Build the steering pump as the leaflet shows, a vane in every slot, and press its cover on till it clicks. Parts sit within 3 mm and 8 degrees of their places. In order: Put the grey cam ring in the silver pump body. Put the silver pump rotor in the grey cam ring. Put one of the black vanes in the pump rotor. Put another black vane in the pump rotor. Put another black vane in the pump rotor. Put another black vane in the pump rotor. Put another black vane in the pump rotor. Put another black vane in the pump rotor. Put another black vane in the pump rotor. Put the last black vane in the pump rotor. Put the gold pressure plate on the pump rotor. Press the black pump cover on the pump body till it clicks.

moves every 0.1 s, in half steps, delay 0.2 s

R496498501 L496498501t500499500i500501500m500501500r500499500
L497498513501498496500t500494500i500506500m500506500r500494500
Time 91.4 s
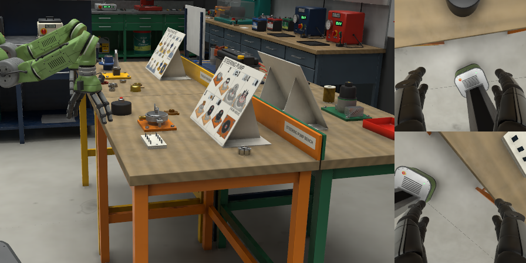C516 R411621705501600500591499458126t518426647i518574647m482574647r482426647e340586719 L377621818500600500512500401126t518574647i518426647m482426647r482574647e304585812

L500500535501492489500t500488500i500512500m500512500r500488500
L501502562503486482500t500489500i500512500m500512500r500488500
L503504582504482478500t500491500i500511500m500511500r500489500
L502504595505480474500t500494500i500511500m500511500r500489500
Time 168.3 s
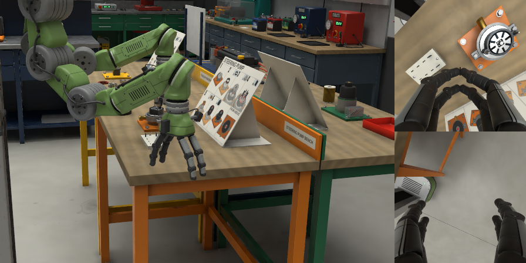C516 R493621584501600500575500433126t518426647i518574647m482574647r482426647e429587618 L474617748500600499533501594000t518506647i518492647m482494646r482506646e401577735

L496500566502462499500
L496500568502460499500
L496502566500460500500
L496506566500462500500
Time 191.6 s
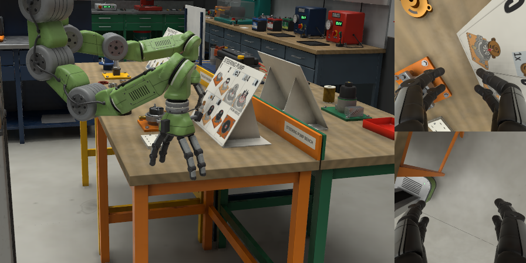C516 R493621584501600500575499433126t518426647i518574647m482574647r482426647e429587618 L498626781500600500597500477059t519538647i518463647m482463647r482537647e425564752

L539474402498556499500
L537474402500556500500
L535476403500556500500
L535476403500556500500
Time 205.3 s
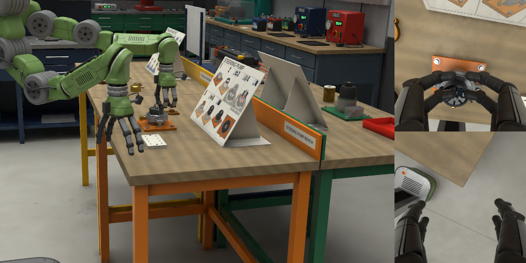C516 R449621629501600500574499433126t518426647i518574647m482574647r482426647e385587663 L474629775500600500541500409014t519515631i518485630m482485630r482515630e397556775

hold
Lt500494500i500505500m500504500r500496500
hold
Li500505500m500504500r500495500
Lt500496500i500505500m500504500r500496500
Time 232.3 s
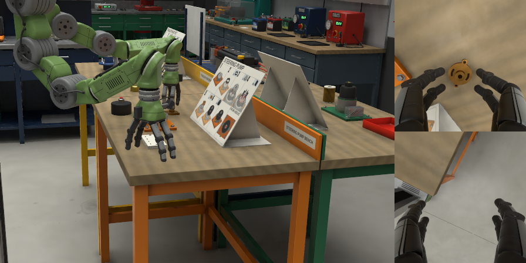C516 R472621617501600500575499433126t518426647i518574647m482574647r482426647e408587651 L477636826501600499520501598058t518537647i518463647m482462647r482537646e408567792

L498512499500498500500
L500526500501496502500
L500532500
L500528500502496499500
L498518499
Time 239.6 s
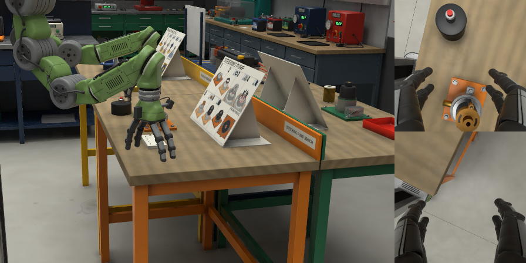C516 R472621617501600500575500433126t518426647i518574647m482574647r482426647e409587651 L444620797484594531588499547106t518562647i518439646m482439646r482561647e378576767

L422516584536510517500
L427518579533510515500
L441524563529508513500
L459526545521506509500
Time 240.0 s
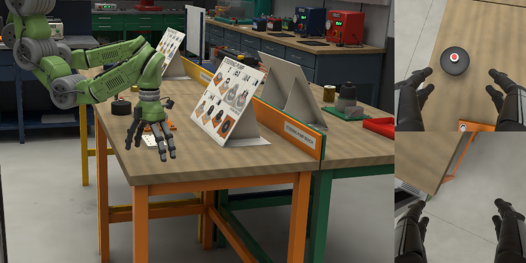C516 R472621617501600500575500433126t518426647i518574647m482574647r482426647e409587651 L429623814477581553591499540106t518562647i518439646m482439646r482561647e367581766

L477518523512504505500
L492508508
hold
hold
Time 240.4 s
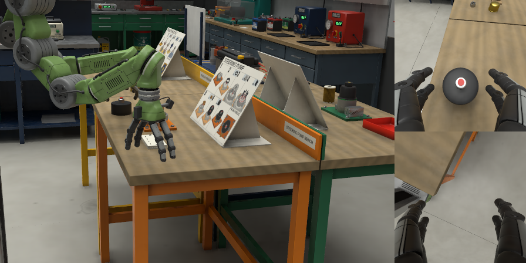C516 R472621617501600500575499433126t518426647i518574647m482574647r482426647e409587651 L422627822475573564593500537106t518562647i518439646m482439646r482561647e363584766

L499524498
Re500502500 L501548498501498502500e508506500
L501560498
L503554497502498499500
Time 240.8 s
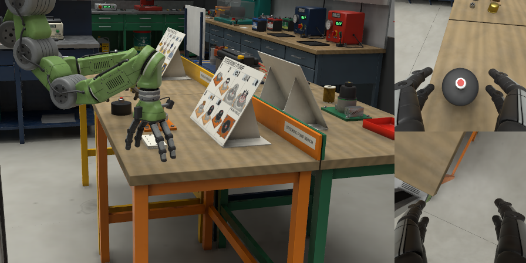C516 R472621617501600500575499433126t518426647i518574647m482574647r482426647e409587651 L422630822474573564593500537106t518562647i518439646m482439646r482561647e363585766

L501532498
hold
hold
L496500501
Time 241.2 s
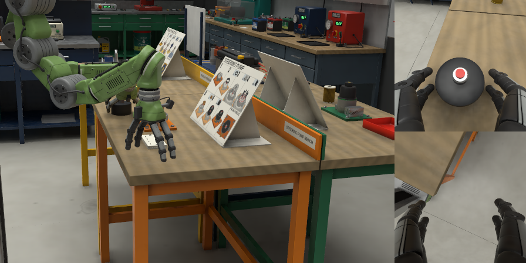C516 R472621617501600500575499433126t518426647i518574647m482574647r482426647e409587651 L423639822473571565592500538106t518562647i518439646m482439646r482561647e365586766

Lt500497500i500503500m500503500r500497500
Lt500491500i500509500m500509500r500492500
Lt500488500i500513500m500513500r500488500
Lt500490500i500513500m500513500r500488500
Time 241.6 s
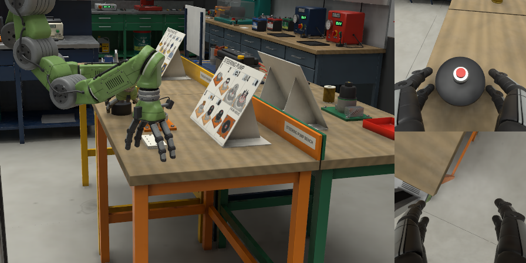C516 R472621617501600500575499433126t518426647i518574647m482574647r482426647e409587651 L423639821474572565592500538103t518560647i518441646m482441646r482560647e364586766

Lt500494500i500511500m500511500r500488500
Lt500499500i500500501m500506500r500495500
L498498501t500501501i500510500m500510500r500491500
Lt500487500i500529497m500528497r500472497
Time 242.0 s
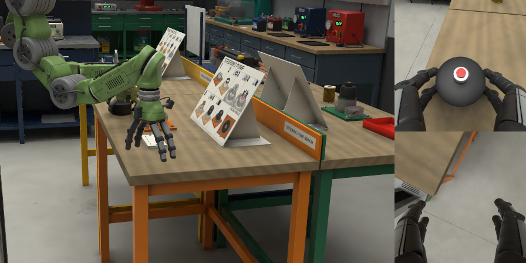C516 R472621617501600500575499433126t518426647i518574647m482574647r482426647e409587651 L423639822473572564592500538083t518550647i518451646m482452646r482549647e364586766

Lt500473497i500546489m500544489r500455490
Lt500469496i500546488m500546488r500450488
Lm500544488r500450487
hold
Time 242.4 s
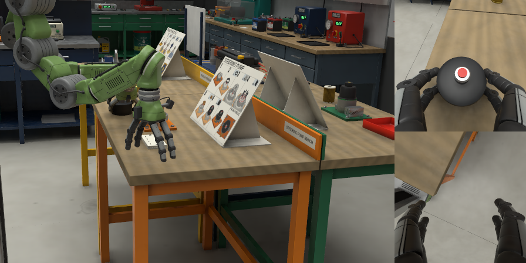C516 R472621617501600500575499433126t518426647i518574647m482574647r482426647e409587651 L423639821474572564592500538079t519550647i518455647m482456646r482549646e364586766

hold
L498476501500506500500
L498450499500514500500
L500424494500524500500
L503410487500530500500
L513406473502534499500
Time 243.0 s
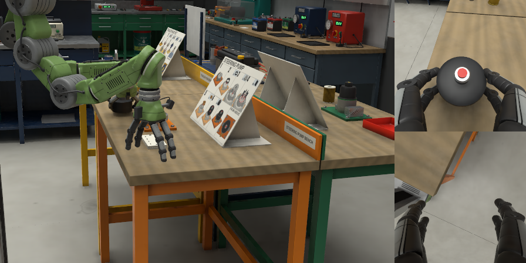C516 R472621617501600500575499433126t518426647i518574647m482574647r482426647e409587651 L424634821477572565594500534079t519549647i518455647m482456646r482548647e362585765

L526414461502536499500
L541436445501538502500
L552460433501538502500
L557482423500538500500
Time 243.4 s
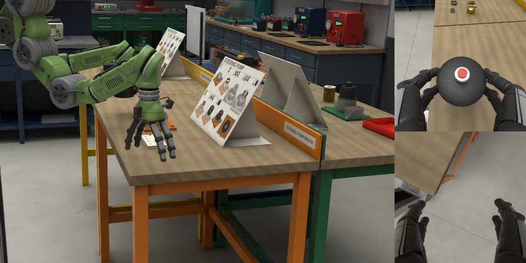C516 R472621617501600500575499433126t518426647i518574647m482574647r482426647e409587651 L428615815496572570600499507079t519549647i518455647m482456646r482548647e355581763

L561494420500538500500
L559498421500538500500
L559498421499540498500
L559500421499540498500
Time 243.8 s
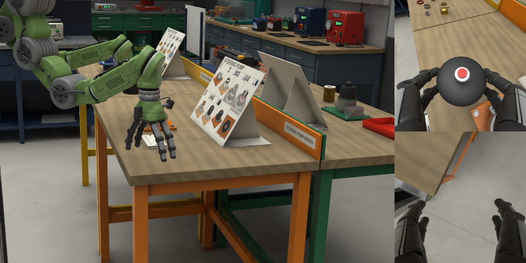C516 R472621617501600500575500433126t518426647i518574647m482574647r482426647e409587651 L439611801511571569599500483079t519549647i518455647m482456646r482548647e356580762

L559500421499538498500
L558500425499536498500
L554504433499534498500
L541510447499528498500
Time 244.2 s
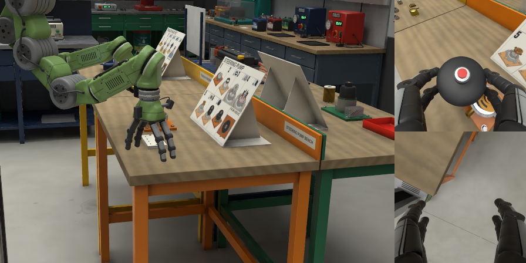C516 R472621617501600500575499433126t518426647i518574647m482574647r482426647e409587651 L454611783532571563589500454079t519549647i518454647m482456646r482548647e360581759

L527514463498522499500
L512510482498512499500
hold
L498498501
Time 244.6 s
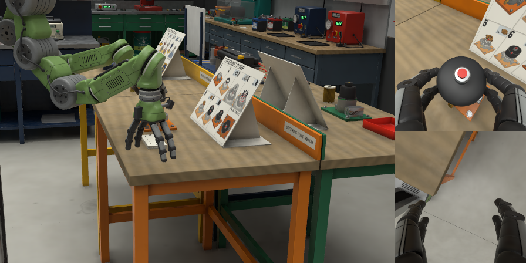C516 R472621617501600500575499433126t518426647i518574647m482574647r482426647e409587651 L462613773542571557580500440079t519549647i518454647m482456646r482548646e362582758

hold
L498500501
L502504501
L509510504498500501500
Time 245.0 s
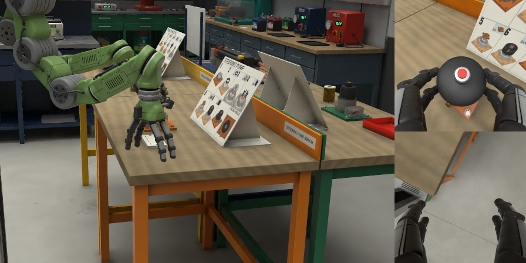C516 R472621617501600500575499433126t518426647i518574647m482574647r482426647e409587651 L462613772543571555579500439079t519549647i518454647m482456646r482548646e362582758

L507516504
L501524502
L496530501
L498530501
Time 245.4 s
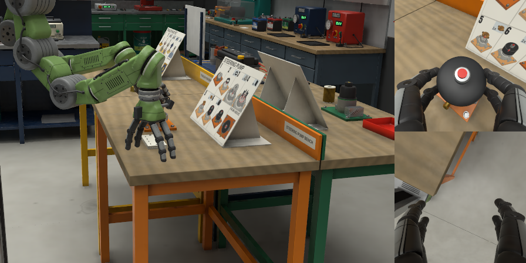C516 R472621617501600500575499433126t518426647i518574647m482574647r482426647e409587651 L464616772543572555579499439079t519549647i518454647m482456646r482548646e363583758

L496532501
L498532499
L496532499
L498528501
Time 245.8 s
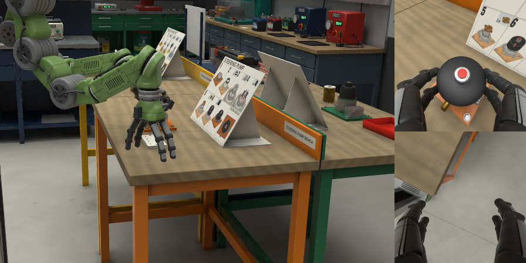C516 R472621617501600500575499433126t518426647i518574647m482574647r482426647e409587651 L464622772543572555579499439079t519549647i518454647m482456646r482548646e363585758

L496520501
Lt499471496i501546487m501545488r501452488
hold
hold
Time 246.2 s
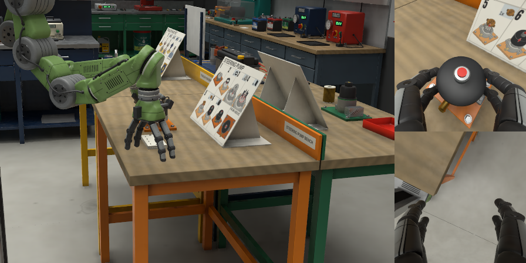C516 R472621617501600500575499433126t518426647i518574647m482574647r482426647e409587651 L464627772543571555579499439079t519549647i518454647m482455646r482548646e363586758

L499506502
L499498502
L499494502
L498492501
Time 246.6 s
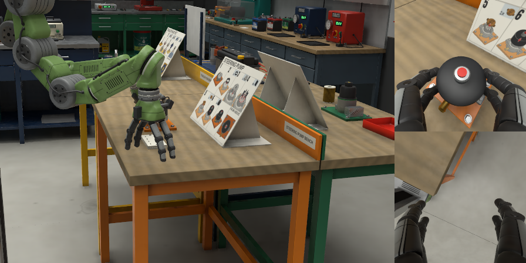C516 R472621617501600500575499433126t518426647i518574647m482574647r482426647e409587651 L464627772543572555579499439079t519549647i518454647m482455646r482548646e363586758

L498490501
hold
hold
L498492501t500485500i501524497m500524497r501474498
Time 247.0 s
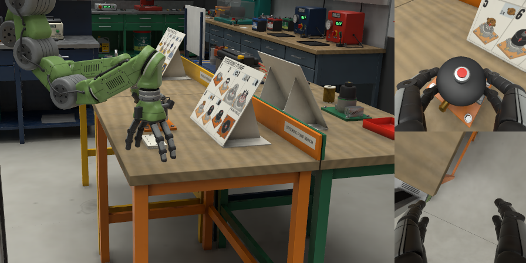C516 R472621617501600500575499433126t518426647i518574647m482574647r482426647e409587651 L464626772542572554579500439079t519549647i518454647m482455646r482548646e363585758

Lt501500500i500500501m500500501r500500501
Lt500501500i500499500m500499500r500501500
Lt500501500i500499500m500499500r500501500
Lt500502500i500499500m500499500r500501500
Lt500503500i500499500m500499500r500502500
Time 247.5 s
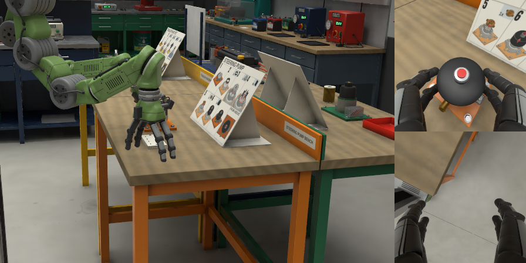C516 R472621616501600500575499433126t518426647i518574647m482574647r482426647e409587651 L464625772543572555579499439083t519551647i518451647m482452647r482550647e363585758

Lt500508500i500491500m500490500r500508500
Lt500511499i500487499m500483499r500512499
Lt500508500m500487500r500509500
Lm500494500
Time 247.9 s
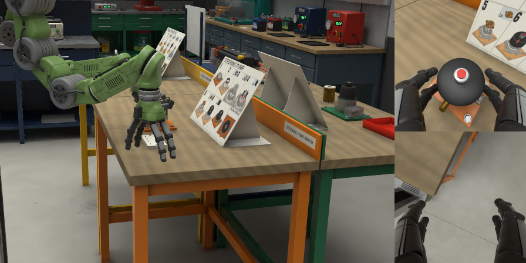C516 R472621617501600500575500433126t518426647i518574647m482574647r482426647e409587651 L464625772543572555579499439099t519558647i518444647m482443647r482557647e363585758

Li500498500
Lm500501500
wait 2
L499490502
L499472502
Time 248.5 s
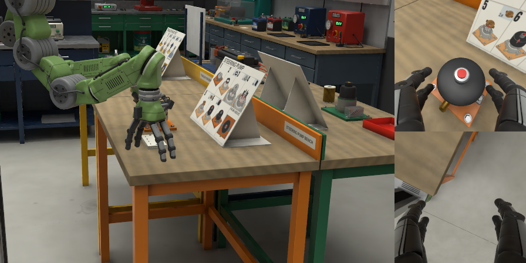C516 R472621617501600500575499433126t518426647i518574647m482574647r482426647e409587651 L464626772543572555579499439108t519562647i518438647m482438647r482562647e362585758

L494452502
L490436501
L484426501
L475422499
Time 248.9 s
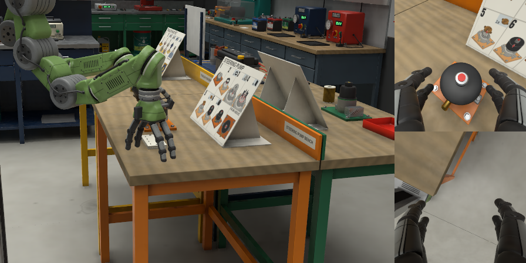C516 R472621617501600500575500433126t518426647i518574647m482574647r482426647e409587651 L463617772543572555579499439108t519562647i518438647m482438647r482562647e362583758

L468430499
L466442499
L473460501
hold
